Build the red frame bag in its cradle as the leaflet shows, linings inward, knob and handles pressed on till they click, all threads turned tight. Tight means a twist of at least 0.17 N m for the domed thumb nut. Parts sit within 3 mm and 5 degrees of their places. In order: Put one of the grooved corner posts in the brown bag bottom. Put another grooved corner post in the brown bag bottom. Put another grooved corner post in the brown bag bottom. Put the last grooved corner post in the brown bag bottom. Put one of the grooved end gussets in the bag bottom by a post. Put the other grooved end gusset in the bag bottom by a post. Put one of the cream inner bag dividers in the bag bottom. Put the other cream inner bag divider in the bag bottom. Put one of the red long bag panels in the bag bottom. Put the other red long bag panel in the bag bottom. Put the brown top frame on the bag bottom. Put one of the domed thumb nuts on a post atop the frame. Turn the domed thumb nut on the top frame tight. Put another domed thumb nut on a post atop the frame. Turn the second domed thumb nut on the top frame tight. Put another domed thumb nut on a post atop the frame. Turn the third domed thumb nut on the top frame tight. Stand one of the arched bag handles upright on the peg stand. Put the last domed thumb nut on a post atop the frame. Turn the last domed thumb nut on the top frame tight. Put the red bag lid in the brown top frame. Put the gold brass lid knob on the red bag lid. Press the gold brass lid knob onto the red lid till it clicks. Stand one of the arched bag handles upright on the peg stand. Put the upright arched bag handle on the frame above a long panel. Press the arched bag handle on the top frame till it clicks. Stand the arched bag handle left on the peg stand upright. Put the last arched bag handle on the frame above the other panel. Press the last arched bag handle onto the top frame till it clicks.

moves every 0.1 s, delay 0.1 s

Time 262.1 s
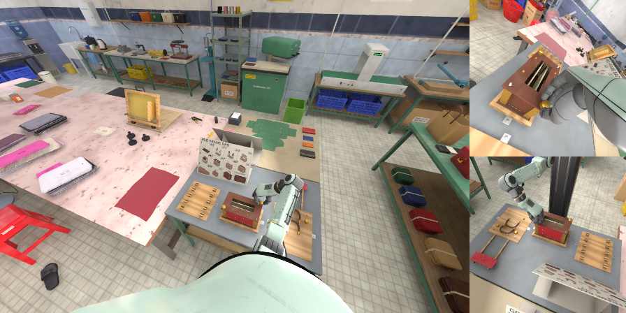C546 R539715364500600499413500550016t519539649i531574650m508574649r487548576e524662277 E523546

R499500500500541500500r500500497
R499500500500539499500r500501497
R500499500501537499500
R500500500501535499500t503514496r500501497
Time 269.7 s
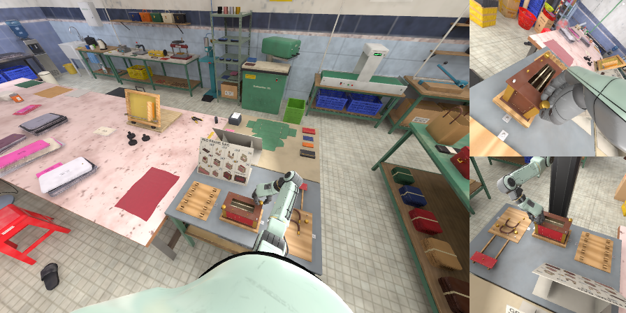C546 R539715364499600500405500532018t519536649i531573650m508574650r487549580e528658285 E523546

R500500499501542500500t502515496i498494498m499496497
R500500499501542499500t502513496r500500496
R500500500500541499500t503513497i499493498m499494498r500500497
R500499501501537500500i499492498m500494498r500500497
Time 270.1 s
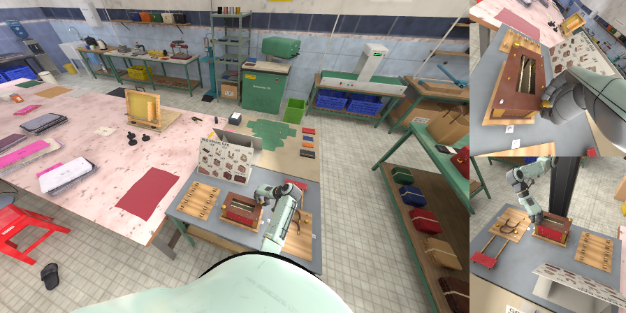C546 R539715364500600499443500582016t519539648i531573650m508574649r487549575e518666269 E523546

R500499501501535500500t502512497r500500497
R500499500501534499500r500501497
R500499500501531499500
R500500500500529499500r500501497
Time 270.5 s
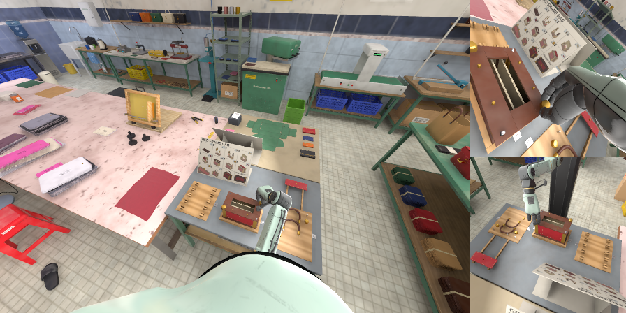C546 R539715364499600500491500600015t519539648i531573650m508573649r487550571e511669257 E523546

R500500501500529499500
R500499500501529499500r500501497
R500499500501528500500
R500500500500527500500
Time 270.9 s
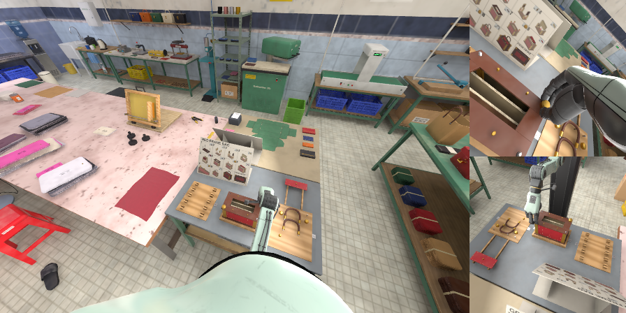C546 R539715364500600501534500594015t519539649i531573650m508573649r487551568e507670253 E523546

R500500501500527500500
R500499501500529500500
R500499500500530499500
R500500500499530499500
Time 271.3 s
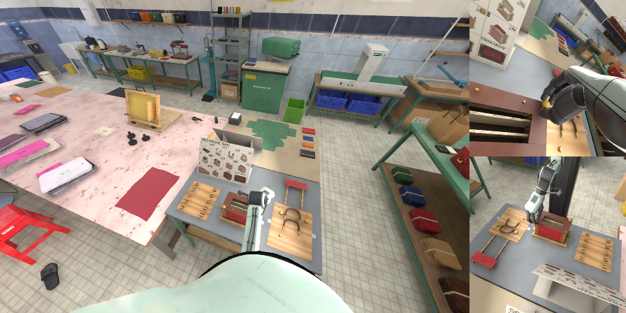C546 R539715364500600501571499570015t519538649i531573650m508573649r487551568e506669255 E523546

R501500500499531500500
R501499500500534500500
R501499500500536500500
R501500501499539500500
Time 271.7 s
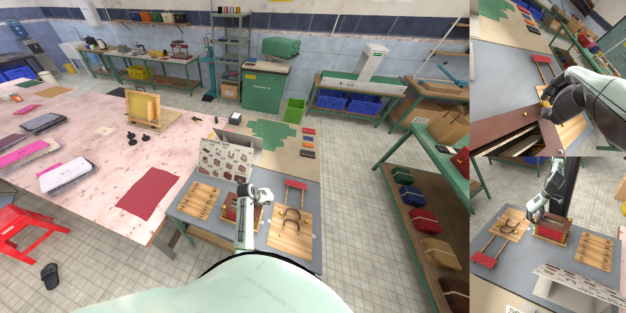C546 R539715364500600501596499526015t519538649i531572650m508573649r487551568e505667266 E523546

R500500501499541500500
R501499500499542501500
R501499500499543501500
R501499500498540501500
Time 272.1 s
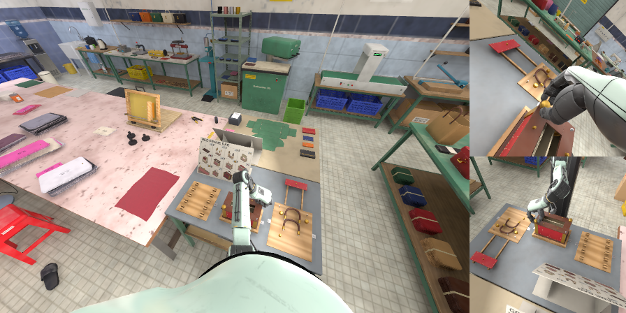C546 R539715365501600501593500463015t519538649i531572650m508573649r487551568e505661285 E523546

R501499500498524500500
R501499499499508501500
hold
hold
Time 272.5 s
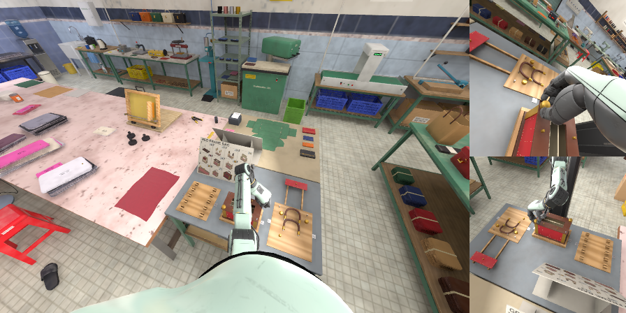C546 R539715365501600500583500444015t519538649i531572650m508573649r487551568e506657292 E523546

R500499499t502510497i499495498m500497498r500501500
R500499499499498500500t500504499i500498499m500499499r500501500
R500499499500495500500t500499500i500501500m500501500r500499500
R500498499500491501500r500499500
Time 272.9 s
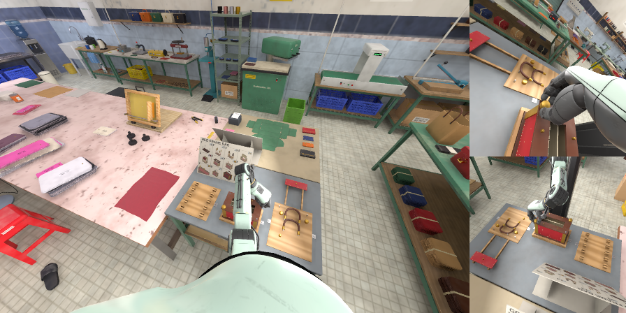C546 R539715364501600500585499447017t519537649i532573650m508574649r487551568e506658291 E523546

R500499499500478501500t500499500m500501500
R500500499500464500500i500501500m500501500
R500501499500459500500t499498500i500503500m500503500
R500500499501459500500t500494500i500507500m500507500r500499503
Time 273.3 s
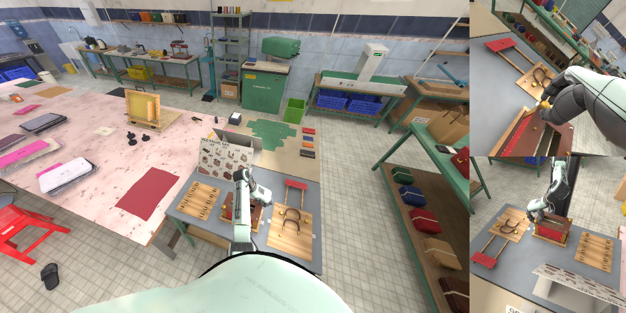C546 R539715365500600499600500490021t519535649i531575650m508575649r487551568e505664278 E523546

R500501499501459500500m500505501r500499506
R500501499501461500500t501497500r500499506
R500501499501463500500t501500500r500499507
R500500499501465500500r500499506
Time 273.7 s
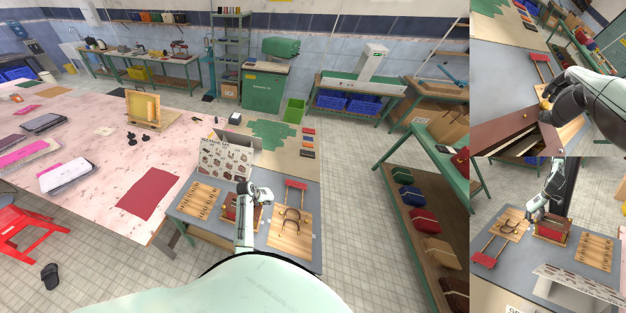C546 R539715364500600499588500548031t519530649i531581650m508581650r487549574e505668261 E523546

R499500500501468500500t500501500i499500500r500499505
R500500500501470500500
R500501499501471501500
R500501499501471501500
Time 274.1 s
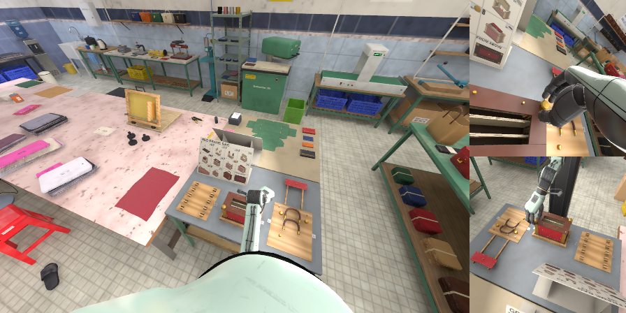C546 R539715364500600500556500583030t519531649i530581650m508581650r487548579e506670254 E523546

R500500500501471500500
R500500500500472500500
R500500500500472501500
R501500501500471501500
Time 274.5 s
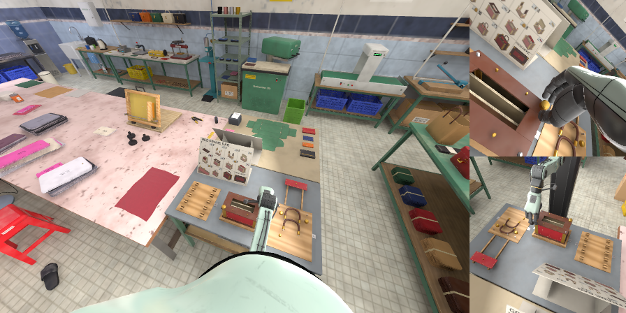C546 R539715364501600500515500599030t519531649i530581650m508581650r487548579e508669254 E523546

R501500500500471501500
R500500500500471501500
R500500500500469501500
R500500500500466501500
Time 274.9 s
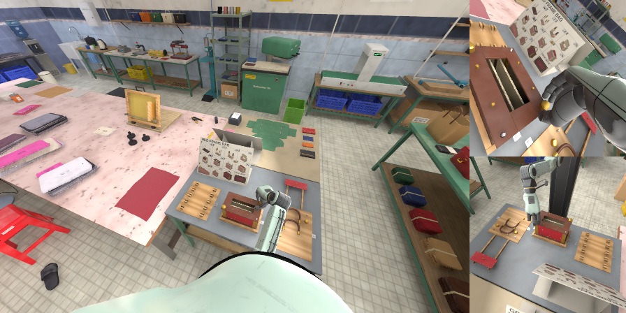C546 R539715364500600501470500595030t519531649i530581650m508581650r487548579e513668261 E523546

R501500500500464500500
R501500501499462500500
R500500501499460501500
R500500500499457501500
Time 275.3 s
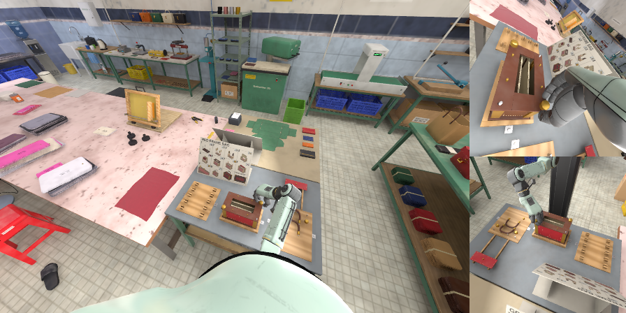C546 R539715364500600501422499563030t519531649i530581650m508581650r487548579e522663275 E523546

R500500500499456500500
R500499501499460500500
R500499500498477501500
hold
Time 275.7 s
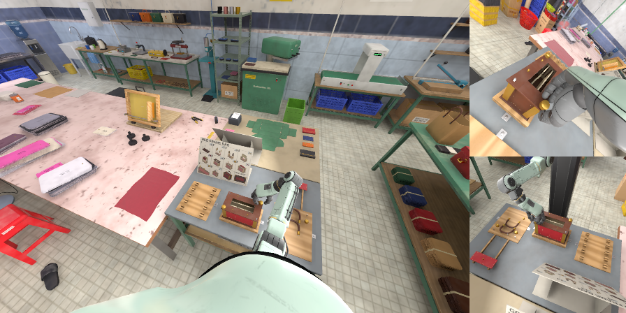C546 R539715364499600501401499514030t519531649i530581650m508581650r487548579e529655289 E523546

R500499499499499500500
hold
hold
R499501500500501500500t500503500i500497500m500497500
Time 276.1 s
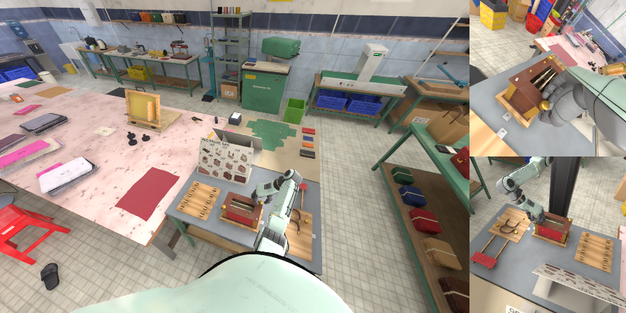C546 R539715365499600500401499513030t519531649i530581650m508581650r487548579e530654290 E523546

Rt500506500i500494500m500494500
R500501500500502500500
R500500500500503500500t500505500i500494500m500494500
R500500499500504500500t500501499i500499499m500499499
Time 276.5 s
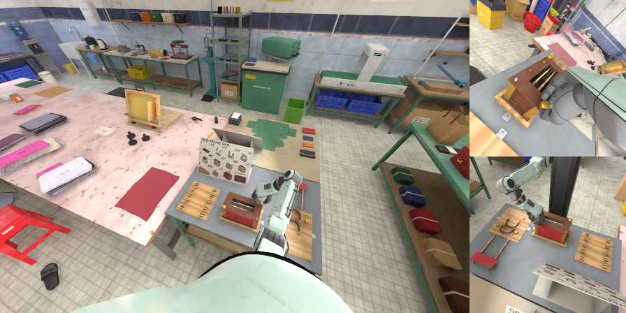C546 R539715365499600500401499516020t519536649i530575650m508575650r487548579e529655289 E523546

R500500500500507500500t501506498i500497499m500497498r500500499
R500500500500522500500t502511496i499496498m500495497r500500497
R500500499500537500500t502514496i499494498m500494497r500500496
R500499498500542500500m500495498
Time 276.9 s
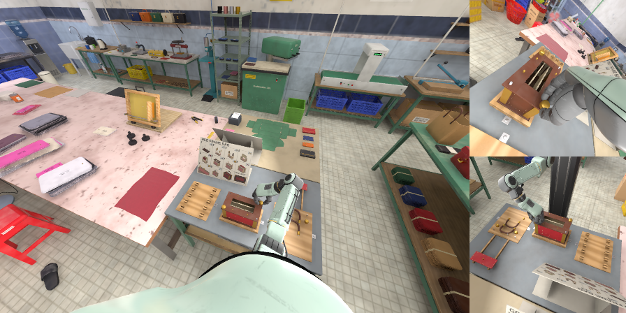C546 R539715364499600500412500547016t519538648i530574650m508573649r487548577e525660280 E523546

R499499499500542500500r500500497
R499500500501541499500i499494498r500500497
R499499500501538499500r500500497
R499499500501535500500r500501497
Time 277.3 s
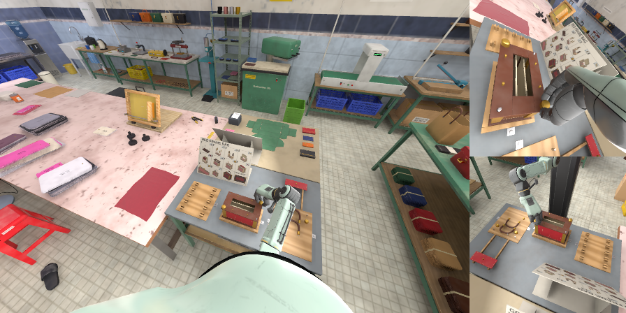C546 R539715364500600500455500589016t519538648i531574649m508574649r487548573e516667265 E523546

R499499500501533500500r500501497
R500499500500531499500
R499499500500530499500r500501497
R499499500501530499500
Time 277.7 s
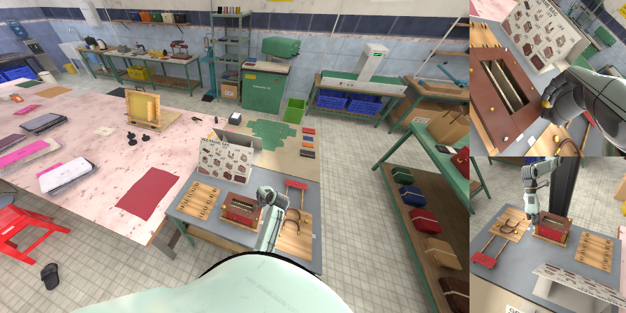C546 R539715364500600500502500600016t519538648i531574649m508574649r487549570e509669256 E523546

R500499500501528499500
R500499501500528499500r500502499
R500499501500528500500
R500499501500527500500
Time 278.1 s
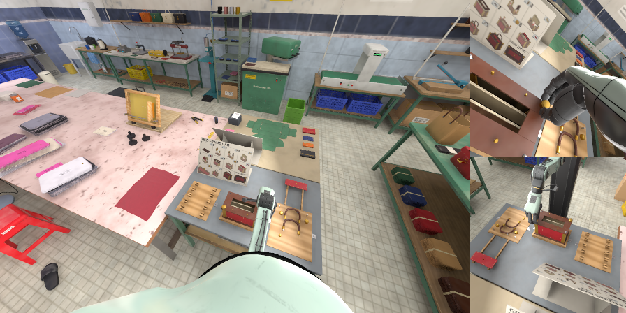C546 R539715364500600500544500590016t519538648i531574649m508573649r487551568e507670253 E523546

R500499501500528499500
R500499501500529499500
R500499501500530500500
R500499501500532500500
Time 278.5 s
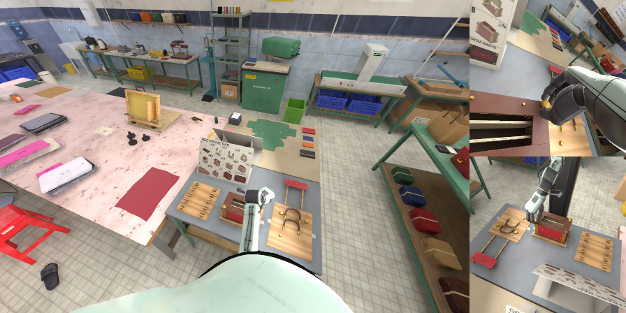C546 R539715364500600501579500562016t519538648i531574649m508573649r487552568e506669257 E523546

R500499501499534500500
R500499501499536500500
R501499501499539500500
R501499501499541500500
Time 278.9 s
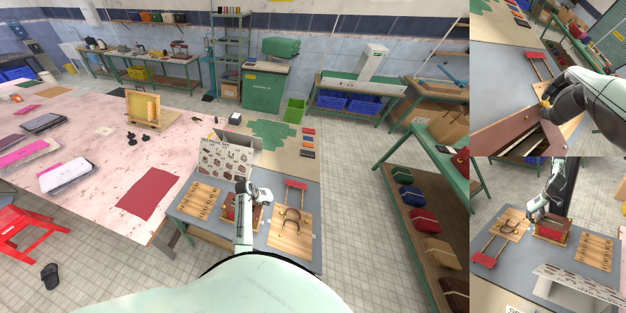C546 R539715364500600501599500511016t519538648i531574649m508573649r487552568e505666271 E523546

R501499501499542500500
R501499500499542500500
R501499500499540500500
R501499500498525501500
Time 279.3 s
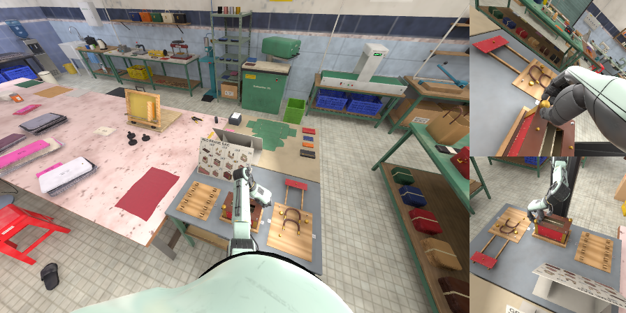C546 R539715364501600501587500451016t519538648i531573649m508573649r487552568e505659289 E523546

R501499500498509501500
hold
hold
R501499499500499501500t503509498i499496499m500497499
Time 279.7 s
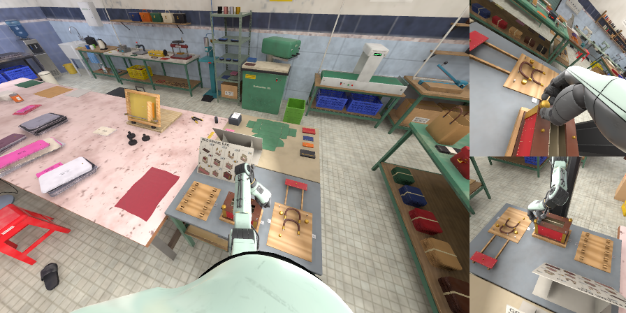C546 R539715365501600500583499444016t519538648i531574649m508573649r487552568e506657293 E523546

R501498499500497501500t501503500i500498500m500499500
R501498499500495500500t499500500i500501500m500501500
R501499499500492500500t499500500
R500500500499478500500t500500499
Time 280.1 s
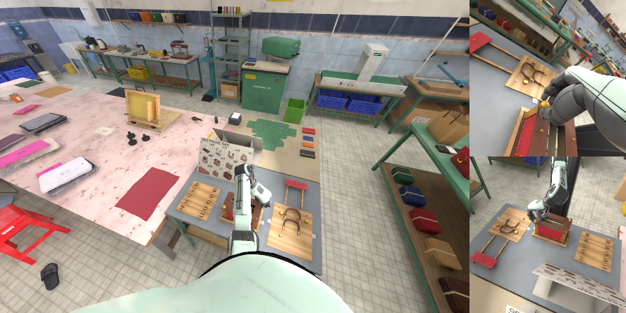C546 R539715365501600500587500450019t519536649i531574649m508574649r487552568e505658290 E523546

R500500500500464500500t500500499i500502500m500501500
R500500498500459500500t500498499i500504500m500504500
R499500498500458500500t500497500m500505500
R500501499500459500500m500503500
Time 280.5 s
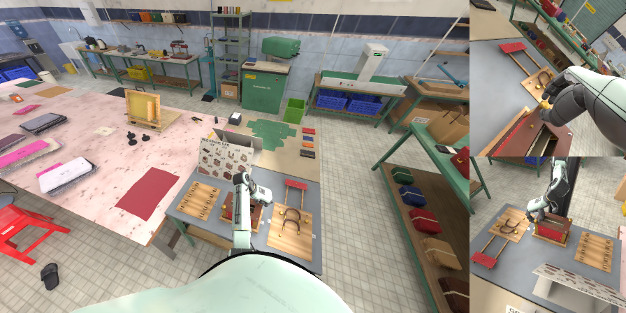C546 R539715365501600499600500507025t519534648i531578649m508578649r487552568e505665273 E523546

R500501499501462500500i500502500m500502500r500498504
R500501499501463501500m500501500r500497507
R499501499501465501500t500499500r500497508
R500500499501468500500i500501501r500499507
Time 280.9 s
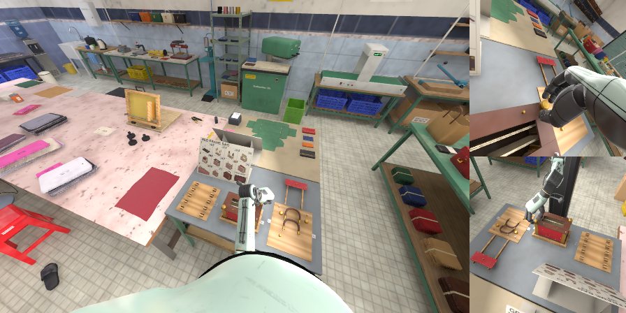C546 R539715364500600499581500559028t519533648i531579649m508580649r487549574e505669259 E523546

R500500500501470500500m500501501r500500505
R500500500501470500500
R500500500501471500500t501499501r500500502
R500501500500472501500
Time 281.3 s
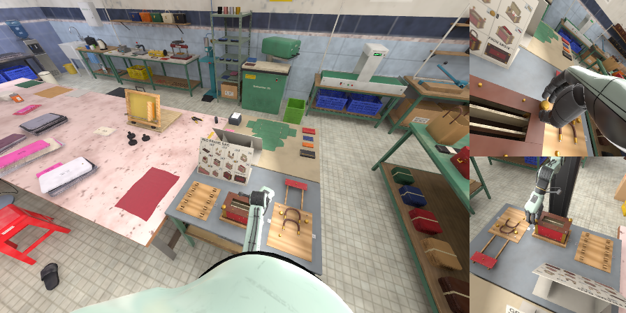C546 R539715364501600500547500588030t519532648i531580650m508581650r487549579e506670253 E523546

R500501500500471501500
R501500500501471501500
R501500500501472501500
R500500499500472501500
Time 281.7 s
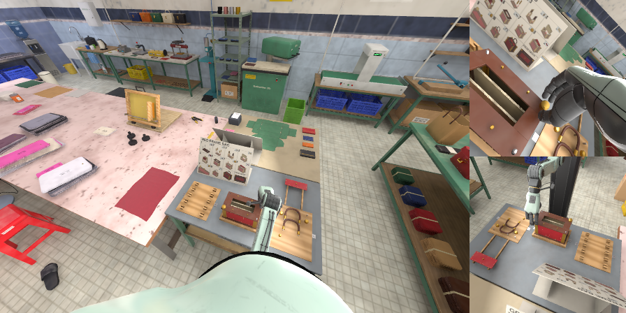C546 R539715364500600501505499600030t520531649i531580650m508581650r487549580e509669255 E523546

R500500500500471500500
R501500500500469500500
R501500500499466501500
R500500500499464501500
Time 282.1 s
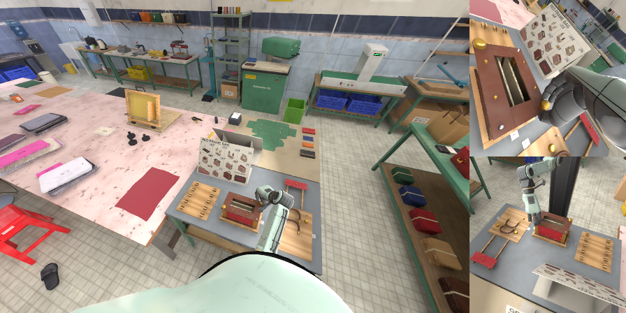C546 R539715364500600501457500591030t520531649i531580650m508581650r487549580e515667264 E523546

R500500501499462501500
R500500501499459500500
R501499500499457500500
R500499500499456501500
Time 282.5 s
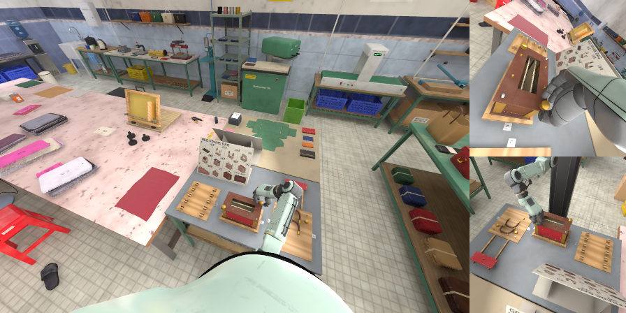C546 R539715364501600501413500549030t520531649i531580650m508581650r487549580e525661279 E523546

R500499501499460501500
R500499500499477500500
R500499499499493500500
R499499499499499500500
